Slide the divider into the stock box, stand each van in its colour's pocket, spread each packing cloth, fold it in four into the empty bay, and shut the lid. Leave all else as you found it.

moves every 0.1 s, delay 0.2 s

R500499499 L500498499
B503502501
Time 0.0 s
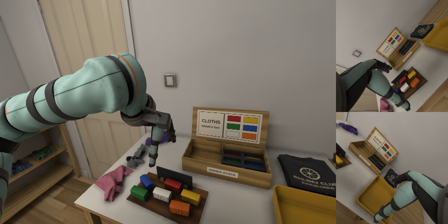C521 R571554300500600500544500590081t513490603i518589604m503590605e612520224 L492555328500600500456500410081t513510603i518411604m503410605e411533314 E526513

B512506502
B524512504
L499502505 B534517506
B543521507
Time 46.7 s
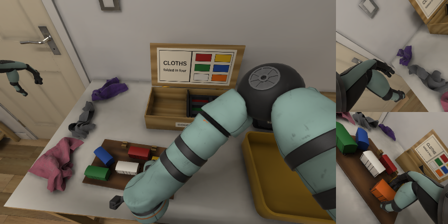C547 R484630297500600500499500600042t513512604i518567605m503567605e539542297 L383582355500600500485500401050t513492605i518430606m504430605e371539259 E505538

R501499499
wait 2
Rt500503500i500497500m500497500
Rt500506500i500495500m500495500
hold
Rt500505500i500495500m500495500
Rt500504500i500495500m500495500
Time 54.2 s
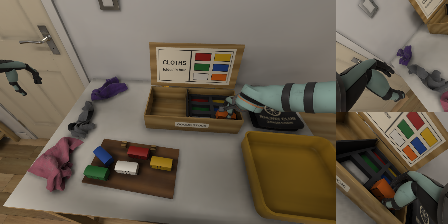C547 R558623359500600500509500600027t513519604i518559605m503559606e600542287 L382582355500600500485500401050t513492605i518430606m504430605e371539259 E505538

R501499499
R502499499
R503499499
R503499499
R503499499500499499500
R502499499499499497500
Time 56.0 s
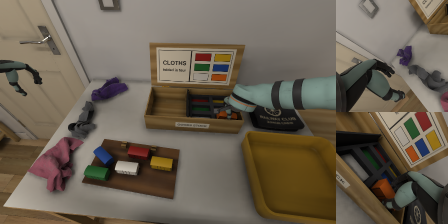C547 R559623359514599498508501600027t512519604i517559605m503559606e594540290 L382582355500600500485500401050t513492605i518430606m504430605e370539259 E505538

R500499499
R501498499
R501498499501499500500
R501499499501498500500
hold
R502499499500499500500
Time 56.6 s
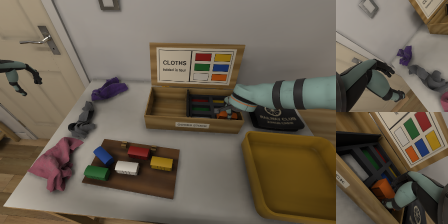C547 R559622359514599499507500600027t513519604i517559605m503559606e595539290 L382582355500600500485500401050t513492605i518430606m504430605e371539259 E505538

hold
hold
hold
Rt500508498i500495499
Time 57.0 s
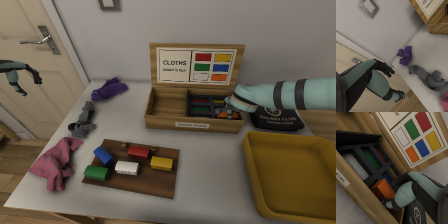C547 R559623359514599499506500600027t513519604i517559605m503559605e595540289 L382582355500600500485500401050t513492605i518430606m504430605e371539259 E505538

Rt500503500i500498500m500499500
R501499500t500499500i500501500m500501500
Rt500499500i500501500m500502500
R501498500t500499500i500502500m500502500
Rt500498500i500503500m500503500
Rt500497500i500503500m500503500
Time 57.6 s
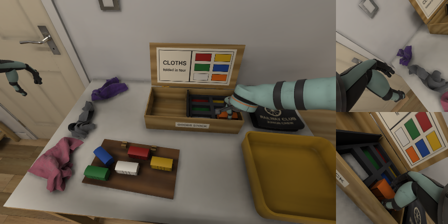C547 R559623360514599499506500600031t513517605i517561605m503561606e595540289 L382582355500600500485500401050t513492605i518430606m504430605e371539259 E505538

Ri500501500
Ri500501500m500502500
hold
hold
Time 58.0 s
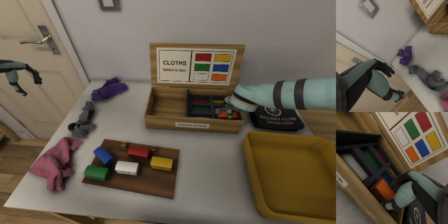C547 R559623360514599499506500600036t513515605i517563605m503564606e595540289 L382582355500600500485500401050t513492605i518430606m504430605e371539259 E505538

R501494498
R501489499
R501486499
R500485499
R500487499
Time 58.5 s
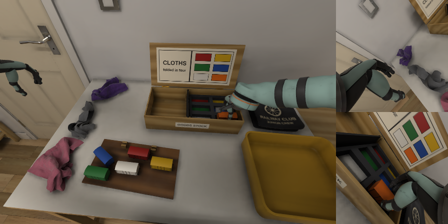C547 R559620360514599499506500600037t513514605i517564605m503565606e596537289 L382582355500600500485500401050t513492605i518430606m504430605e371539259 E505538

R501491499
R501494499
hold
hold
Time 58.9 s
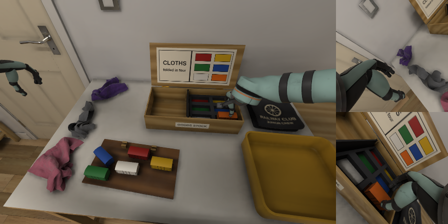C547 R559616360514599499506500600037t513514605i517564605m503565606e596535288 L382582355500600500485500401050t513492605i518430606m504430605e371539259 E505538

hold
R500484499t500497500i500503500m500503500
R497472497
R485476489500500501500i500503500
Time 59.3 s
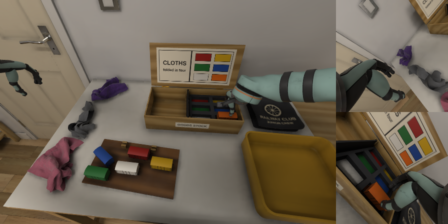C547 R559614360514599499506500600037t513514605i517564605m503565606e596535288 L382582355500600500485500401050t513492605i518430606m504430605e371539259 E505538

R472485482
R466492480500500501500
R465497480500500502500
R465499479499501502500
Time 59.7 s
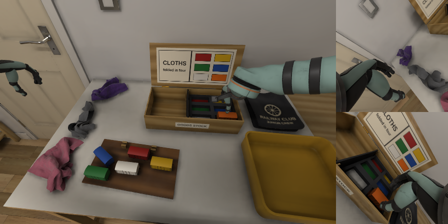C547 R550606355513599499505500600043t513512605i517567605m503567606e595528287 L382582355500600500485500401050t513492605i518430606m504430605e370539259 E505538

R465499479
R465498478500500502500
R465498478
R465499479500501502500
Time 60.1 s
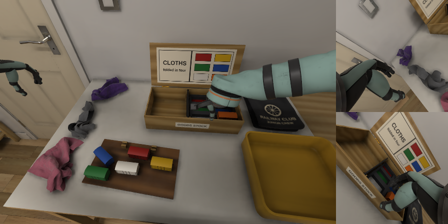C547 R532605345510599499506500600043t513511605i517567605m503567606e585526291 L382582355500600499485499401050t513492605i518430606m504430605e371539259 E505538

R464499479
R464499479500500502500
R465498479
R465498479500501501500
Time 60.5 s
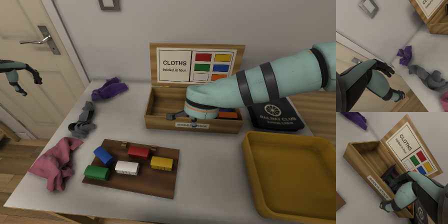C547 R518606337508600499507500600043t513511605i517567605m503567606e577525294 L382582355500600500485500401050t513492605i518430606m504430605e371539259 E505538

R465499479500501502500
R465499479
R465498479500500502500
R465498479
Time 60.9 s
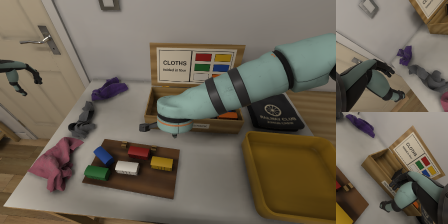C547 R500606327506600499508500600043t513511605i517567605m503567606e560525296 L383582355500600500485500401050t513492605i518430606m504430605e371539259 E505538

R465499479500501502500
R465499479e469508499
R465499479501500502500
R465500479501500502500
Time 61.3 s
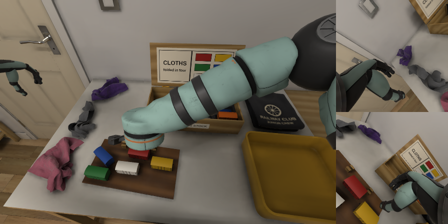C547 R483606318504600499509501600043t513511605i517567605m503567606e546526296 L383582355500600500485500401050t513492605i518430606m504430605e371539259 E505538

R466502479500501502500
R470509481
R475517484500500502500
R483523490e483528499
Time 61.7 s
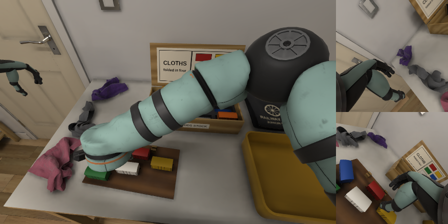C547 R470607310502600499510500599043t513511605i517567605m503567606e535528294 L383582355500600500485500401050t513492605i518430606m504430605e371539259 E505538

R492527494e492532502
R498526497e494527501
R501523498e498522501
R501519499e499522501
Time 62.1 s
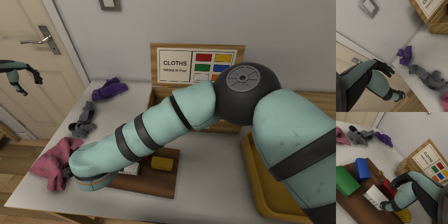C547 R463619306501600499510501599043t513511605i517567605m503567606e527539293 L383582355500600500485500401050t513492605i518430606m504430605e371539259 E505538

R501516499e501522501
R501513499e500517500
R501510499e500511500 L501498499
R501506499
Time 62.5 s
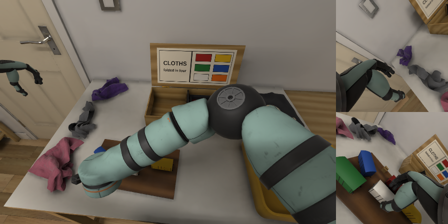C547 R463628306500600499510501599043t513511605i517567605m503567606e526549293 L383582355500600500485500401050t513492605i518430606m504430605e371539259 E505538

R501502499
R501500499
hold
hold
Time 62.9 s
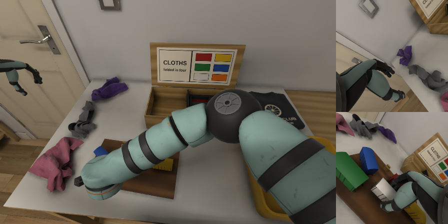C547 R463630306500600499510501599043t513511605i517567605m503567606e526551293 L383582355500600500485500401050t513492605i518430606m504430605e371539259 E505538

Rt500504500i500497500m500497500
Rt500506500i500495500m500494500
hold
Rt500505500i500495500m500494500
Rt500505500i500495500m500494500
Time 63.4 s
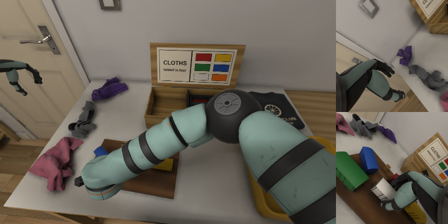C547 R463630306500600499510501599036t513515605i517564605m503564606e526551293 L383582355500600500485500401050t513492605i518430606m504430605e371539259 E505538

Ri500495500m500494500
Rt500501500i500499500m500499500
Rt500505499i500498500m500499499
Rt500510498i500496499m500498499
Rt500512497i500494498m500496498
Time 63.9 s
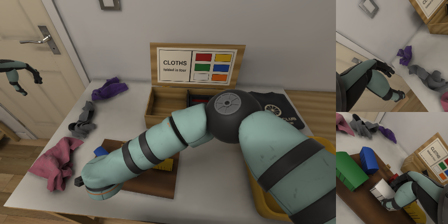C547 R463630306500600499510501599030t513517605i517560606m503559606e526551293 L383582355500600500485500401050t513492605i518430606m504430605e371539259 E505538

hold
Rt501512497i500492498m501494498
hold
hold
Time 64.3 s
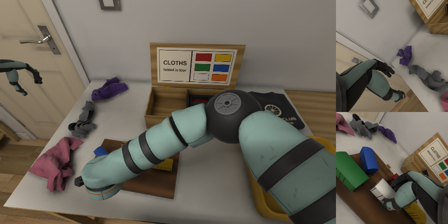C547 R463630306500600499510501599027t513519604i518559605m503559605e526551293 L383582355500600500485500401050t513492605i518430606m504430605e371539259 E505538

R501493499
R501487499
R501481499
R501475499
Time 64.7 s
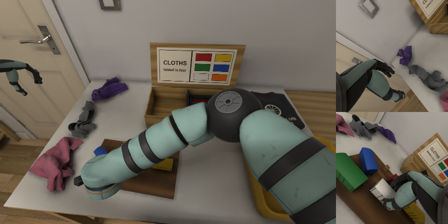C547 R463629306500600499510501599027t513519604i518559605m504559605e526551293 L383582355500600500485500401050t513492605i518430606m504430605e371539259 E505538

R501467499
R502462499
R508461504e512477502
R515464510e519480504
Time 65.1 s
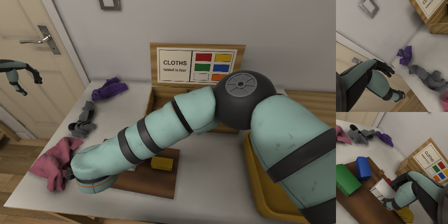C547 R463614306500600500510500599027t513519604i518559605m504559605e528539293 L383582355500600500485500401050t513492605i518430606m504430605e371539259 E505538

R523472516e526484506
R529481520500499500500
R533489523
R534495524
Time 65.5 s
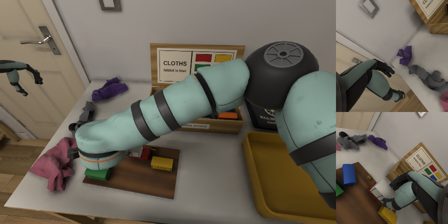C547 R472603313500600500509500600027t513519604i518559605m504559605e540532296 L383582355500600500485500401050t513492605i518430606m504430605e371539259 E505538

R534498524
R534499524
R534499524500499500500
R534499524
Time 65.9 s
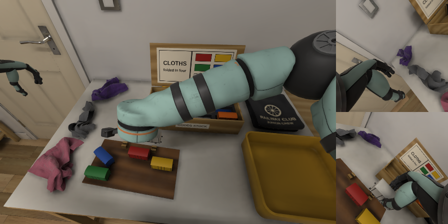C547 R485602323500600499509501600027t513519604i518559605m504559605e552531298 L383582355500600500485500401050t513492605i518430606m504430605e371539259 E505538

R534498524
R534498524501500499500e529507498
R534498525501499499500e528508497
R534499524e525505496
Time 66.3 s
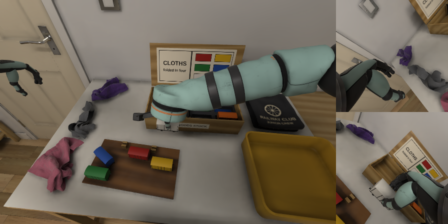C547 R502602336500600500508500600027t513519604i518559605m504559605e569532297 L383582355500600500485500401050t513492605i518430606m504430605e371539259 E505538

R534499524
R534498524t502512498
R534498524
R534499524500499500500
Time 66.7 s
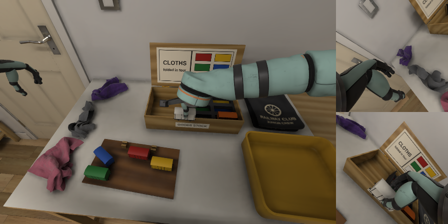C547 R515602346501600500507500600027t513519604i518559605m504559605e578533296 L382582355500600500485500401050t513492605i518430606m504430605e371539259 E505538

R532502523
R529506520
R522513515501500501500
R515520509
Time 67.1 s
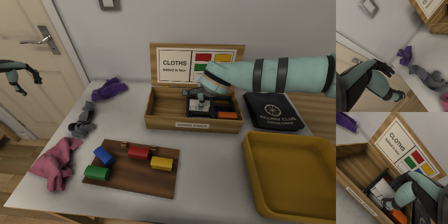C547 R529603357501600499506501600027t514519605i518559605m504559605e586536293 L382582355500600500485500401050t513492605i518430606m504430605e371539259 E505538

R508521504
R502519500
R500515499
R500512499
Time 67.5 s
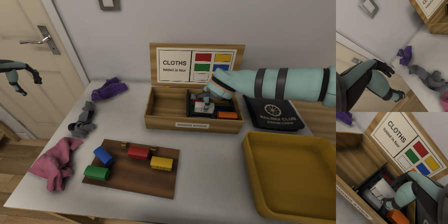C547 R534612361500600499506501600027t514519605i518559605m504559605e589542293 L382582355500600500485500401050t513492605i518430606m504430605e371539259 E505538

R501508498
R501503498
R501500499
hold
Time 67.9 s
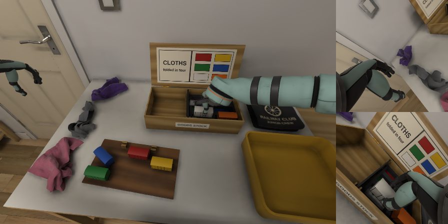C547 R534617361500600500506500600027t514519605i518559605m504559605e588546294 L382582355500600500485500401050t513492605i518430606m504430605e371539259 E505538

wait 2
R501500499500499500500
R501501499500498499500
R501502500500498499500
R500502500500498500500
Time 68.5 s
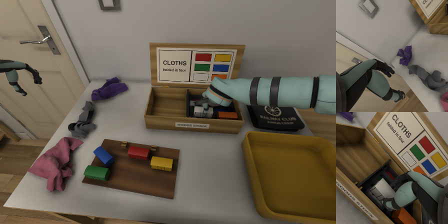C547 R534618361500600500506500600027t514519605i518559605m504559605e588546294 L382582355500600500485500401050t513492605i518430606m504430605e371539259 E505538

R500503499
R501503499
R501503499t500512497i500493499m499496499
R501503498
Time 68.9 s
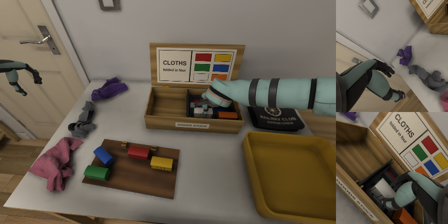C547 R534620362501600499503501600027t514519605i518559605m504559605e588548294 L382582355500600500485500401050t513492605i518430606m504430605e371539259 E505538

R501502498
R501502499
R501503499
R501502499
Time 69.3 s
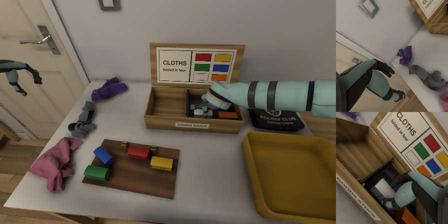C547 R534621361501600499503501600027t514519605i518559605m503559605e588548294 L382582355500600500485500401050t513492605i518430606m504430605e371539259 E505538

R501501499
hold
hold
hold
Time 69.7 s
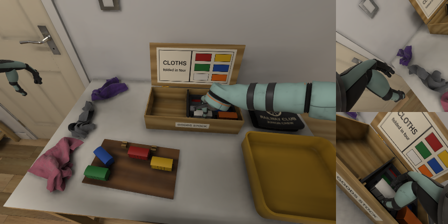C547 R534623362501600499503500600027t514519604i518559605m503559605e587550294 L382582355500600500485500401050t513492605i518430606m504430605e371539259 E505538

R501499499t500506499i500496499m500498499
Rt499500500i500499500m500499500
R501498500t500499500i500501500m500501500
R501498500t500499500i500502500m500502500
Rt500499500i500503500m500503500
Rt500498500i500503500m500503500
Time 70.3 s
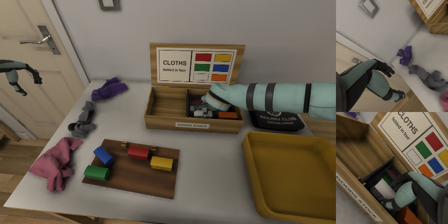C547 R534623362501600499503501600031t514517605i518561605m503560606e587550294 L382582355500600500485500401050t513492605i518430606m504430605e371539259 E505538

Rt500497500m500503500
hold
Rt500499500
hold
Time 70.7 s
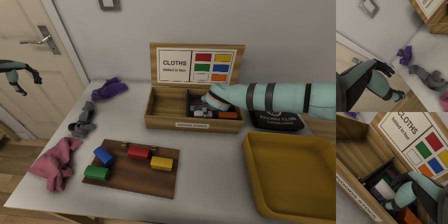C547 R534623362501600499503500600036t513515605i518563605m503563606e587550294 L382582355500600500485500401050t513492605i518430606m504430605e371539259 E505538

Rt501500500
R501493499
R501488499
R501486499
R500485500
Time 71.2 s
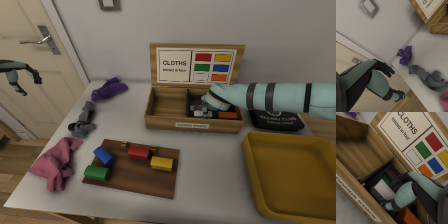C547 R534622362501600499503500600036t514515605i518563605m503564606e587549294 L382582355500600500485500401050t513492605i518430606m504430605e371539259 E505538

R500487500t499500500
R501490499
Rm501500500
hold
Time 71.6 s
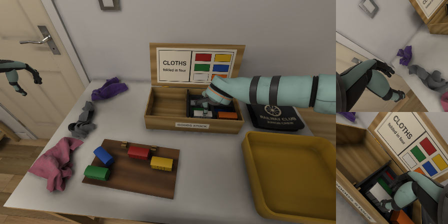C547 R534617362501600500503500600036t514515605i518563605m503564606e588546294 L382582355500600500485500401050t513492605i518430606m504430605e371539259 E505538

hold
R500484498t499497500i500504500m500503500
R498470495
R489474484
